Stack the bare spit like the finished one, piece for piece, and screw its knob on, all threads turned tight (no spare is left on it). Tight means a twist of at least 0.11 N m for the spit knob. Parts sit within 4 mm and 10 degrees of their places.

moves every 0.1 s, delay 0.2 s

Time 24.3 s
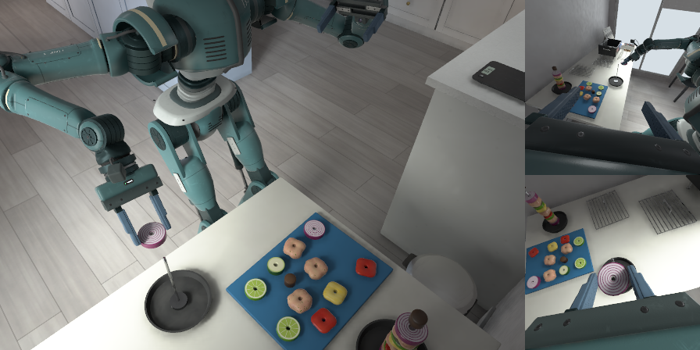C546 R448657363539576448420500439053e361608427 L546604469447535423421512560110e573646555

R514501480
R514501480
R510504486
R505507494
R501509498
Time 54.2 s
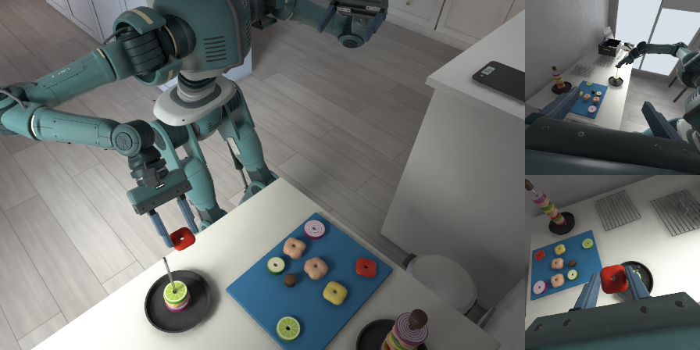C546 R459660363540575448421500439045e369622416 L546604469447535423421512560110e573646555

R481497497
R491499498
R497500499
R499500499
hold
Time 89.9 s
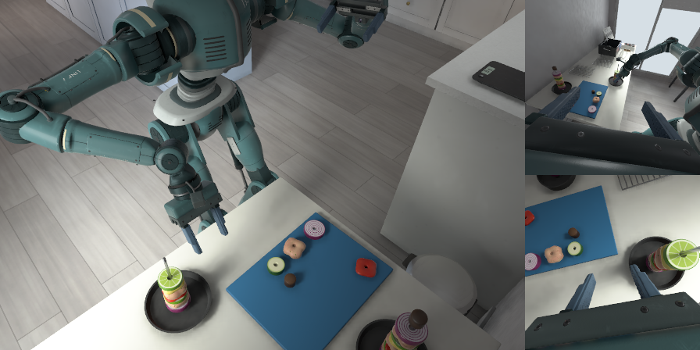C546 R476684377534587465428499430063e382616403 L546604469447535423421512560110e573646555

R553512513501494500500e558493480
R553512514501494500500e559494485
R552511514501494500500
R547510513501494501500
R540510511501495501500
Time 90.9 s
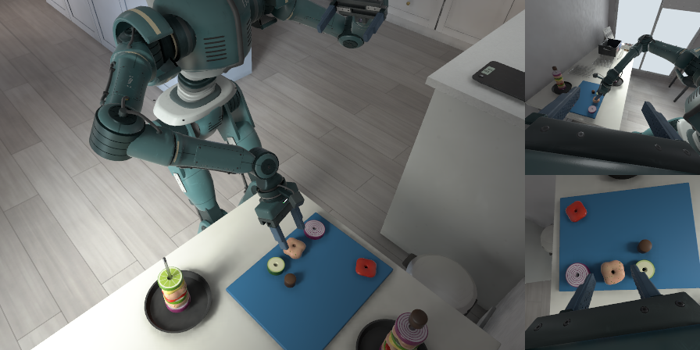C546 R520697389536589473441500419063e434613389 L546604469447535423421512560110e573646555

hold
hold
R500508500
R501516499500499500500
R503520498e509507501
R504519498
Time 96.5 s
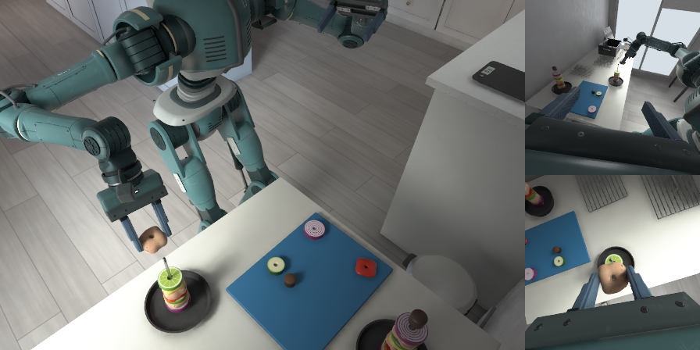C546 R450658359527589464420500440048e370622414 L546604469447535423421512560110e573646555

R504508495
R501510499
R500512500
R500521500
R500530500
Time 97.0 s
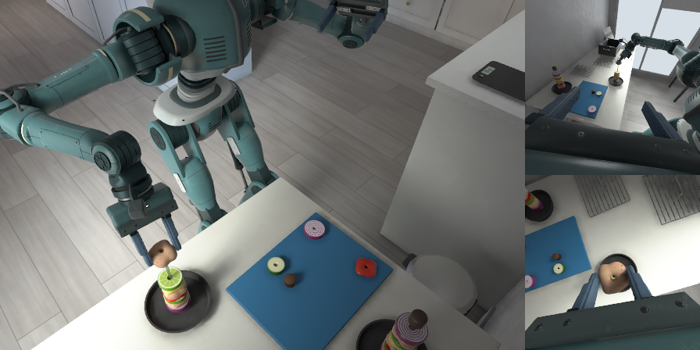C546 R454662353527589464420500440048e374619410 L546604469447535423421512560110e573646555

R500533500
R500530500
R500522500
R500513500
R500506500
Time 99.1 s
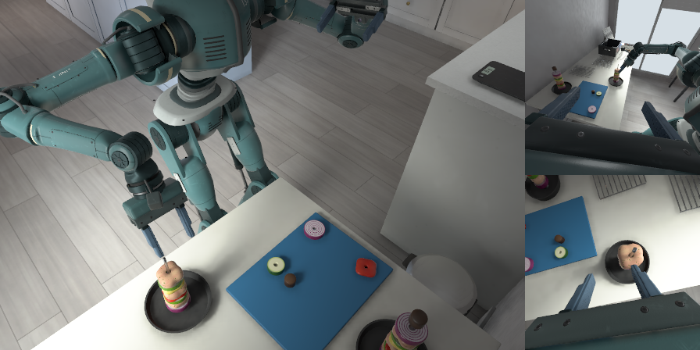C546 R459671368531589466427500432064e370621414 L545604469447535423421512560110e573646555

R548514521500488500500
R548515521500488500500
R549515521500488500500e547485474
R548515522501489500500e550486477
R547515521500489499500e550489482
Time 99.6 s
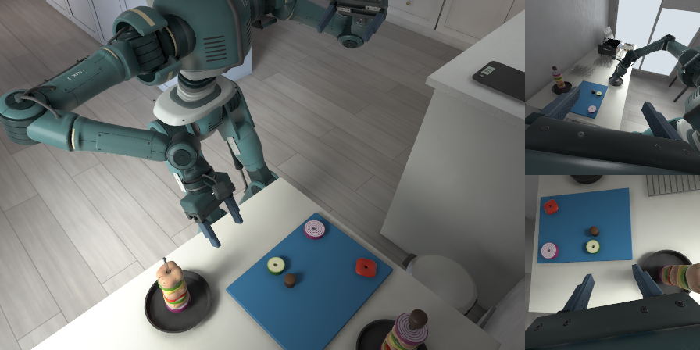C546 R485679380537589474444500417068e389613399 L546604469447535423421512560110e573646555

R547515521500488499500
R548513521500488499500
R548513522500488499500
R547514523500488500500
R546515522500489500500e550503500
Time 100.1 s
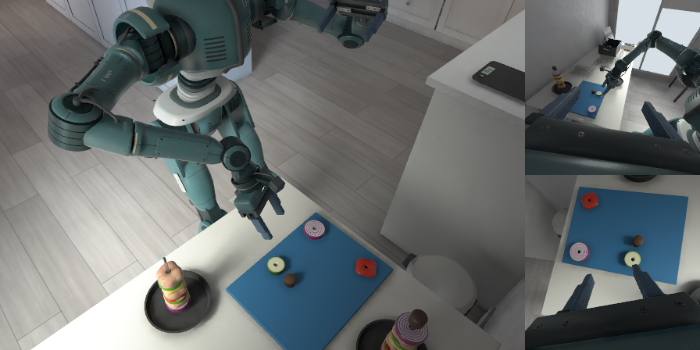C546 R511687392543589483464500407068e417608390 L546604469447535423421512560110e573646555

R541513519500490499500e544503503
R534512516500491500500
R522512510500495500500
R510512504500498499500
R502507500
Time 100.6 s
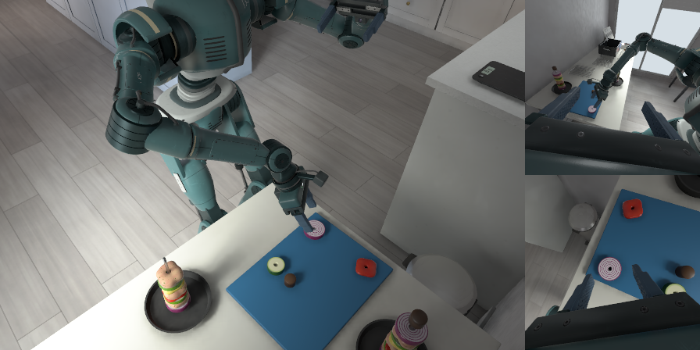C546 R532695403544589492482500402068e442610390 L546604469447535423421512560110e573646555

R500502500
hold
R500501500
hold
R500500500
hold
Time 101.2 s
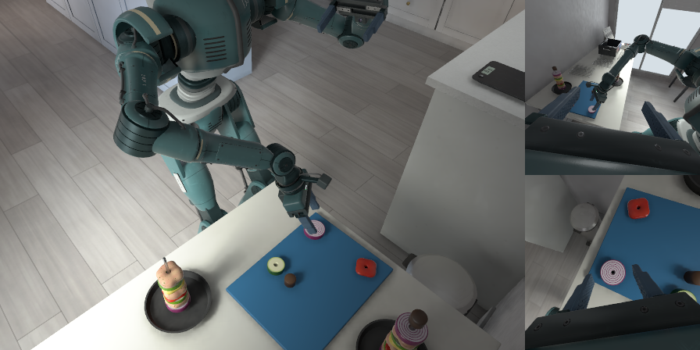C546 R534697403545589492483500402068e445613391 L546604469447535423421512560110e573646555

hold
R501506500
R503514500
R504519501
R505520500
R504517500
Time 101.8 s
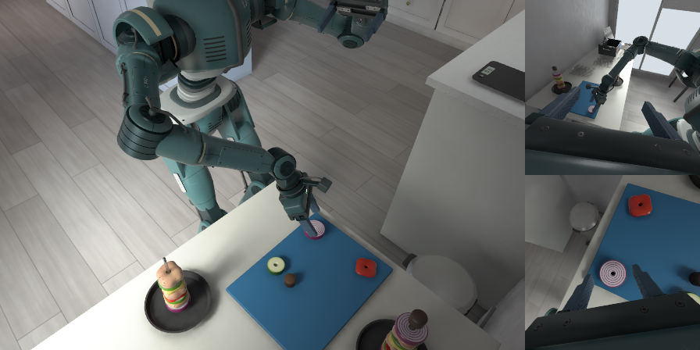C546 R535703403545589492482500402068e447616391 L546604469447535423421512560110e573646555

R502512499
R501506499
hold
hold
R500499501500500501497
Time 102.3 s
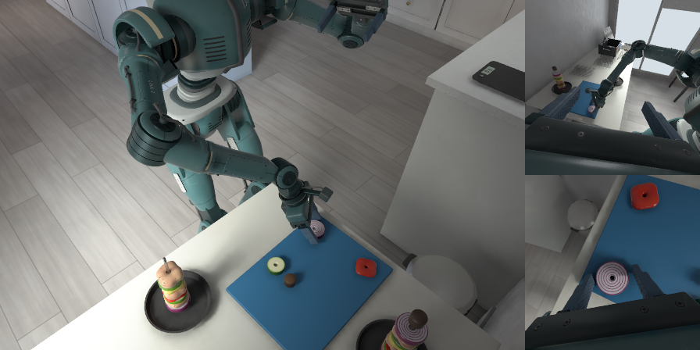C546 R536708403545589492483500402068e449620392 L546604469447535423421512560110e573646555

hold
R500500500500500500497
hold
R500500500500500500497
hold
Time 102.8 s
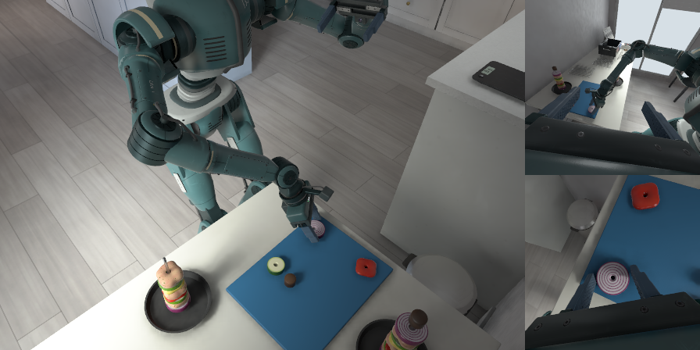C546 R536708403545589492483500402062e449619392 L546604469447535423421512560110e573646555

R500500500500500500497
hold
R500500500500500500497
hold
R500500500500500500497
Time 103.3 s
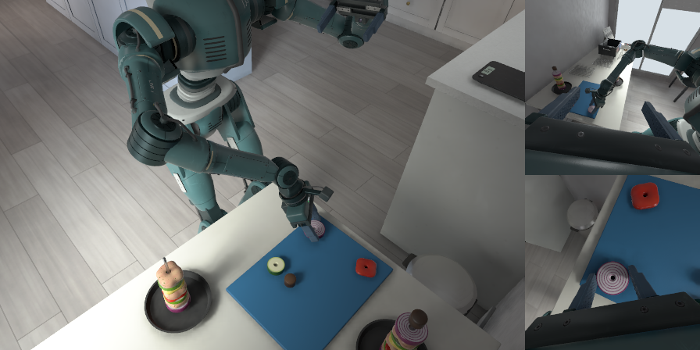C546 R536708403545589492483500402054e450619392 L546604469447535423421512560110e573646555

hold
R500499500
R500490500e498490499
R499479499
R491468495500502500500
R480462490500505500497
R466466484500508500500
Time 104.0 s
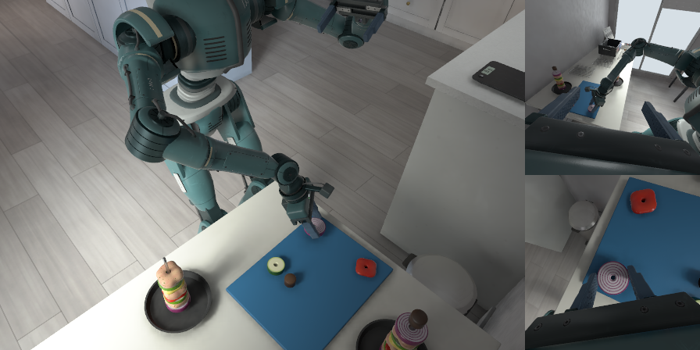C546 R536703403545589492482500402052e449616392 L546604469447535423421512560110e573646555

R456475479500511500500e451485495
R452480477500512500500e451489499
R452480477500512500500e448491503
R451481477500512501500
R451480477500512501500
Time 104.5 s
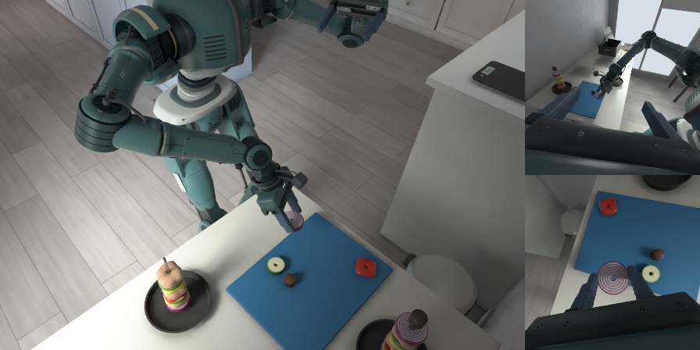C546 R517687394544589485467500406052e426607389 L546604469447535423421512560110e573646555

R450480477500511501500
R451480477500511500500
R451480477500512500500
R451480478500512501500
R451480478500512501500
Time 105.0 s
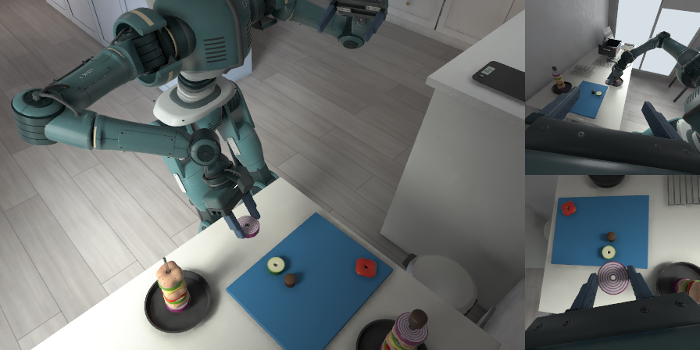C546 R491676382539589476447500415052e396609395 L546604469447535423421512560110e574646555

R451480477500512501500
R451480477500512500500
R452480478500512500500
R457482481500510501500
R465486484501508501500
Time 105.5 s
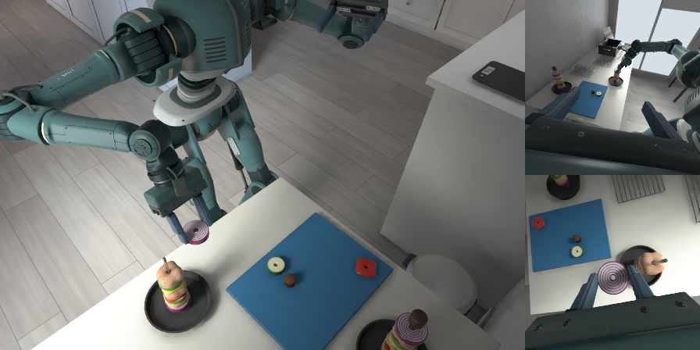C546 R465665370533589468430500429052e375619409 L546604469447535423421512560110e574646555

R476490488500506500500
R486494493500504500500e496507506
R493497497
hold
hold
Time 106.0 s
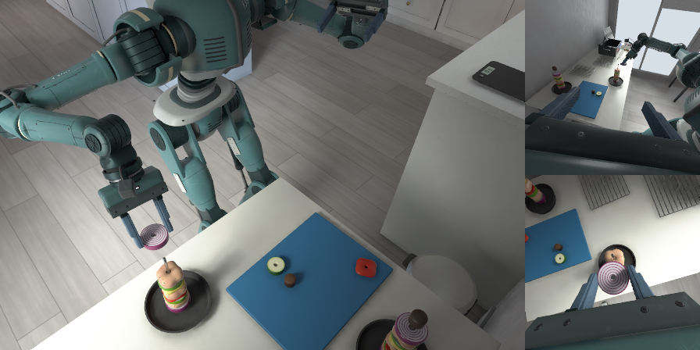C546 R448658362528589464420500439052e368625417 L546604469447535423421512560110e573646555

R500500499
hold
R500500500
hold
hold
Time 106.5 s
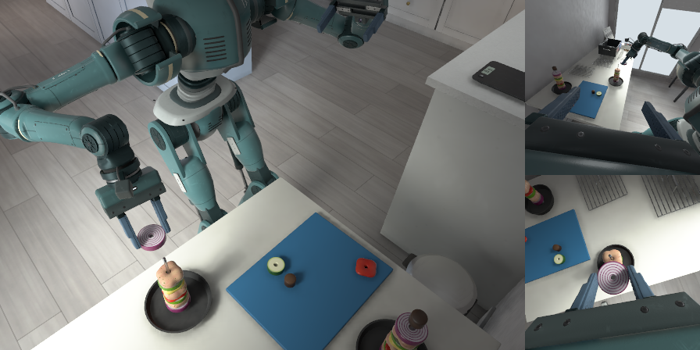C546 R448658362528589464420500440052e368625417 L546604469447535423421512560110e573646555

R505500494
R510500488
R514501483
R514501482
R510503487
R505506493
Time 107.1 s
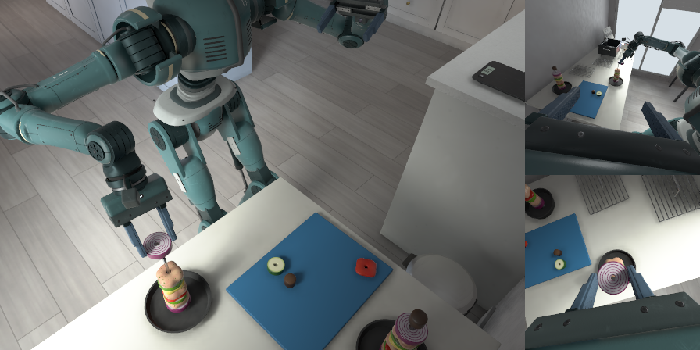C546 R452659356527589464420500440052e371622413 L546604469447535423421512560110e573646555

R502508497
R500510499
R500514500
R500518501
R500521500
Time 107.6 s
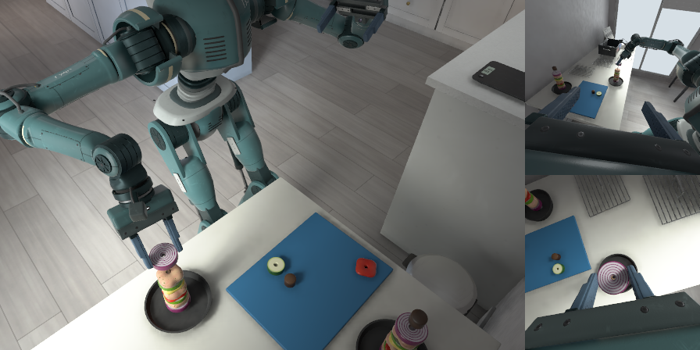C546 R454663353527589464420500440052e374619410 L546604469447535423421512560110e573646555

R500523500
R500518500
R500511500
R500505500
hold
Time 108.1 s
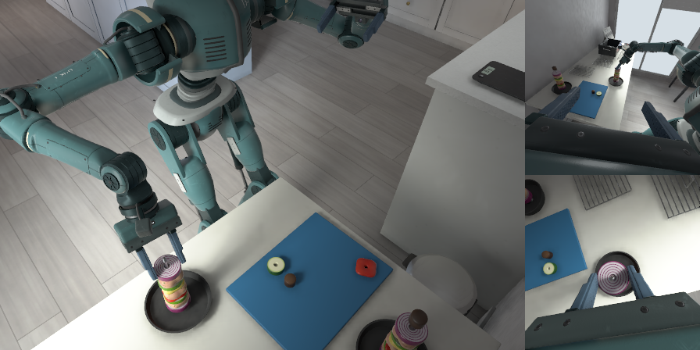C546 R454673353528589464420500440051e374619410 L546604469447535423421512560110e573646555

hold
hold
R500500500500500500518
hold
hold
hold
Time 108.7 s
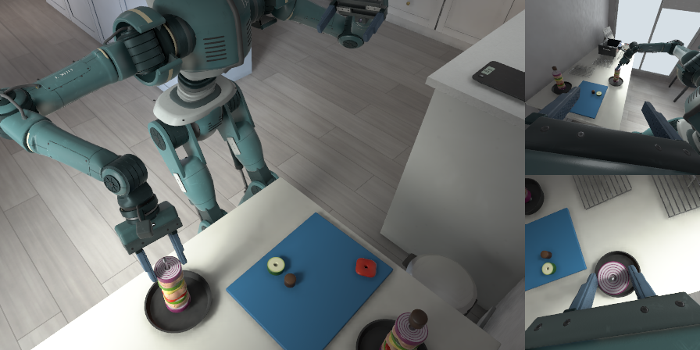C546 R454674353528589464420500440059e374619410 L546604469447535423421512560110e573646555

hold
hold
R498496503
R494490508
R500486506501499501500
R516485497503496504500
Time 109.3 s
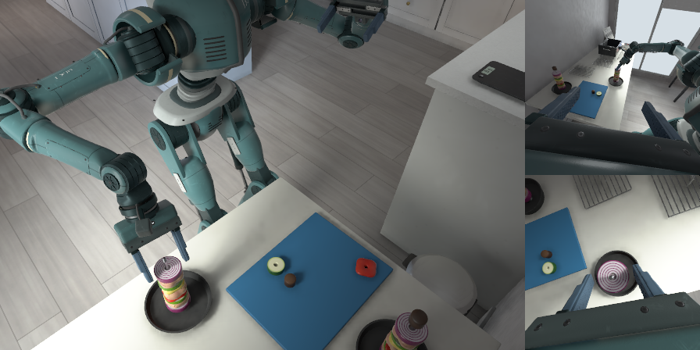C546 R454673354528589464420500440069e374619410 L546604469447535423421512560110e573646555

R534489488505493506500
R545497484507492507500
R548507490507492507497e556470467
R549516501507492507500e557475473
R547520509506493507500
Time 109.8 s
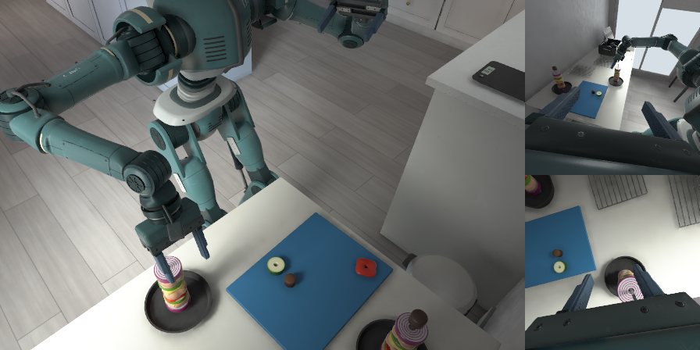C546 R468669350522594474427499432069e386612401 L546604469447535423421512560110e573646555

R546525516506493507500
R544525517506493506500
R545525518506492506497
R544525518506492506497
R544525518506493506497
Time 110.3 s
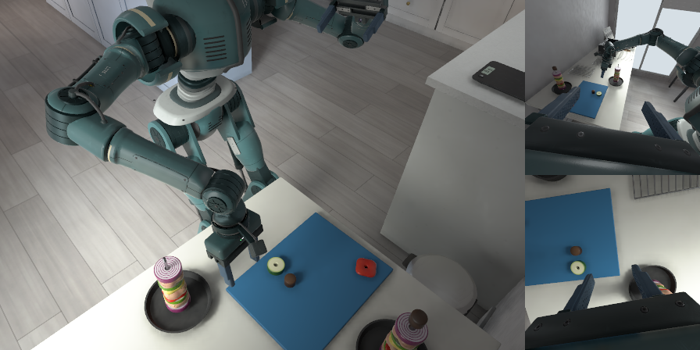C546 R493681357511599488437498422065e417605390 L546604469447535423421512560110e573646555

R541524516505494506497
R537522514505494505497
R527518510504495503497
R513515506502497502497
R505511502500499500497
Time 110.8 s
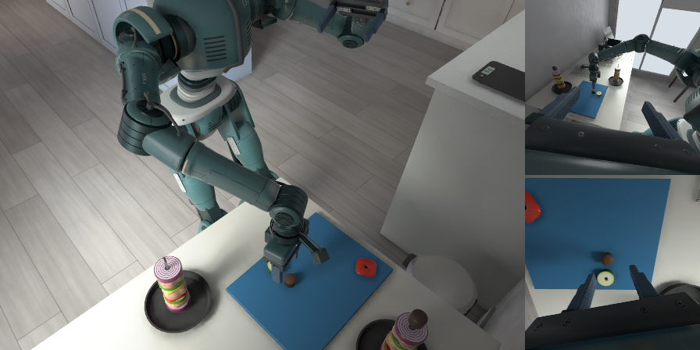C546 R515694366501600499448500415057e447612391 L546604469447535423421512560110e573646555

R501506500500500500497
R501502500500500500497
R501500500500500500497
R500500500499500500497
hold
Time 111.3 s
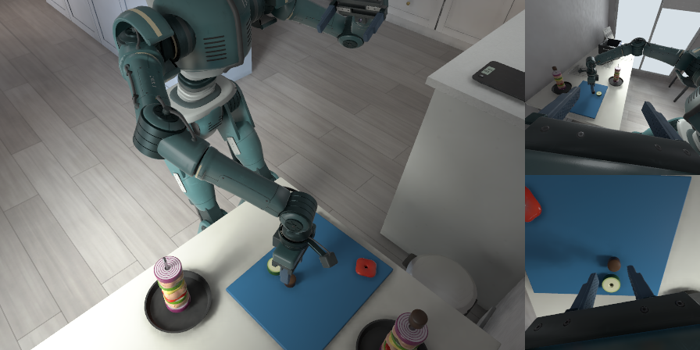C546 R517698367500600500449500414050e452616393 L546604469447535423421512560110e573646555

hold
hold
R500507498
R500514496
R500519496501501500500
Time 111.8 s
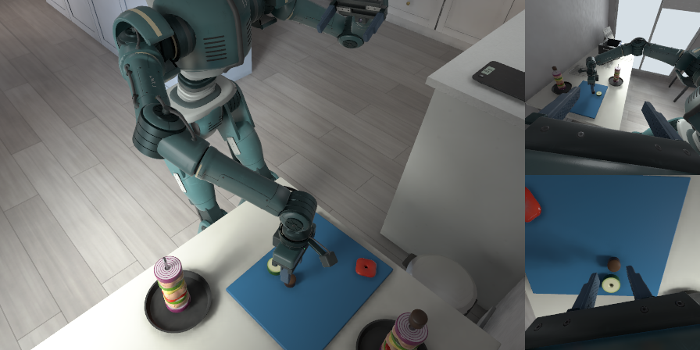C546 R517698366500600499449499414048e452616393 L546604469447535423421512560110e573646555

R500520498
R500517499
R500511500
R500505500
hold
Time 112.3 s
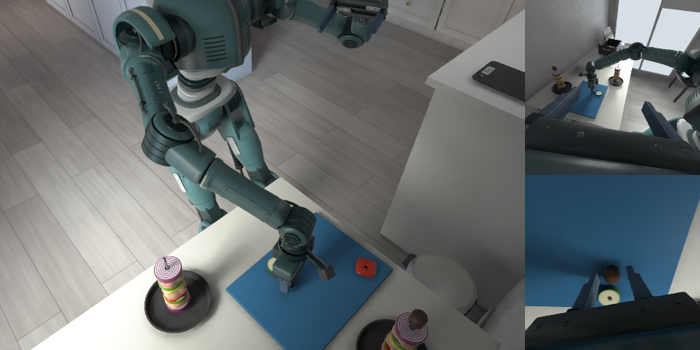C546 R517707365500600500449500414048e455622394 L546604469447535423421512560110e573646555

hold
R500500500500500500460
R500500500500500500460
R500500500500500500460
R500500500500500500465
hold
